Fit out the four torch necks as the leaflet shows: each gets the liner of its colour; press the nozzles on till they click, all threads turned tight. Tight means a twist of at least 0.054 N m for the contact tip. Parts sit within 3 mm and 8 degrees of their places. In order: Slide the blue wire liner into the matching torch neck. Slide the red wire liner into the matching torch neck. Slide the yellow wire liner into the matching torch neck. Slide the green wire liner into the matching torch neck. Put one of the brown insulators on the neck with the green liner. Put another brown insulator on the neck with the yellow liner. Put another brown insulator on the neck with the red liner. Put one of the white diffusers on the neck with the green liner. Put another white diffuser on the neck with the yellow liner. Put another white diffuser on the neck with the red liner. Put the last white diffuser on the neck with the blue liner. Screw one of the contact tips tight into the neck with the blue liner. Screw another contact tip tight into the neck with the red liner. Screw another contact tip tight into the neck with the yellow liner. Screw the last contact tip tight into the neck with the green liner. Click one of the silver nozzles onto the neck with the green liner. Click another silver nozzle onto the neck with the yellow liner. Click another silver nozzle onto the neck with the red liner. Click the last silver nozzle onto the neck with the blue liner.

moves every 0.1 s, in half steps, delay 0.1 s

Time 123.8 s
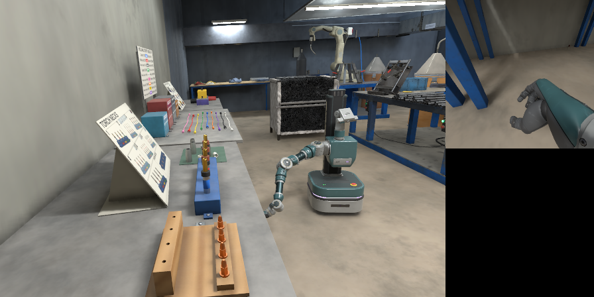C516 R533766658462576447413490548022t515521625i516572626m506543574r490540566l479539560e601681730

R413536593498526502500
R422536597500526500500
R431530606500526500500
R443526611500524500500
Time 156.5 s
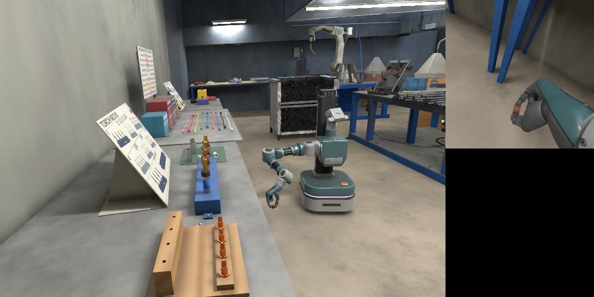C516 R569724660500597477402496483011t515527624i515562625m506544566r490542558l478541553e575667756

R612466495508454501500t500507499
R611466501508454503500e501488490
R610468505510454503500t500506499i501494499e502486488
R610466511510452503500i500495499r500500501l501500501
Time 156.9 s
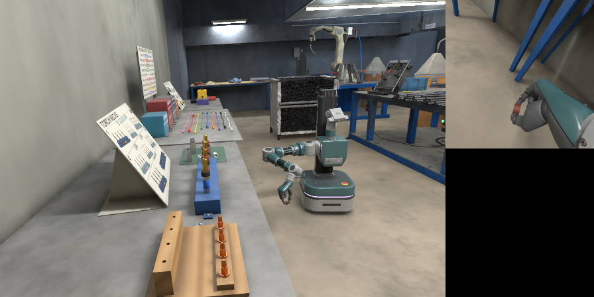C516 R592718660505599484412497453011t515527625i516562625m506544566r490542558l478541553e575666755

R609468515510452503500t500506499i500496499m500500501
R609468517508454503500r500500502
R610468519507454505500t500505499m500500502l500499501
R608468521505454505500
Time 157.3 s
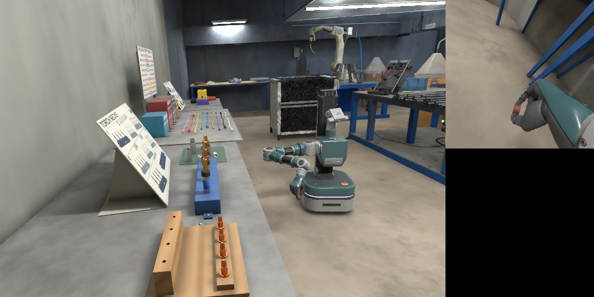C516 R613712663506599492432498427011t515527625i515563626m506544567r490542560l479541554e576664752

R606470522505456505500
R606472522505456507500e515484462
R610470521505456507500e521480452
R616470526505456507500e526482445
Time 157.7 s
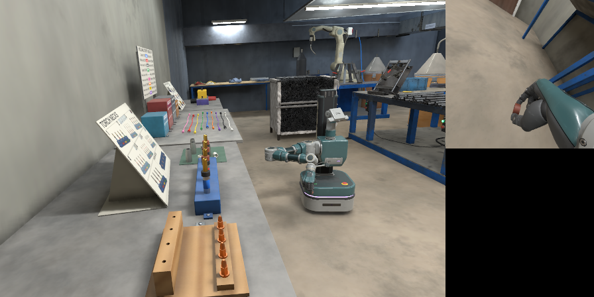C516 R635706667504600497458499409011t515527625i515563626m506544568r490542560l478540554e578662745

R619474532503456506500e530482443
R608478535501462504500e529486447
R590488534502472502500e526490455
R563494529502482500500e520492468
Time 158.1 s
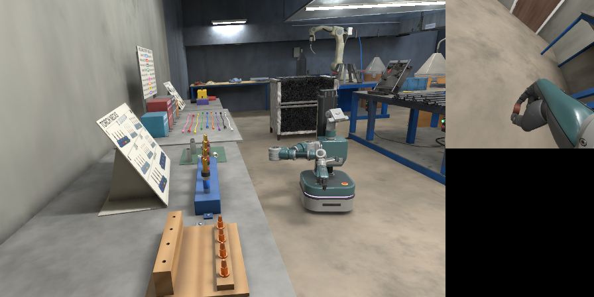C516 R657701673500600499484500401011t515527625i515563626m506544568r490542560l478540554e584658734

R541498522500490500500
R521496511
R511498506500498500500
hold
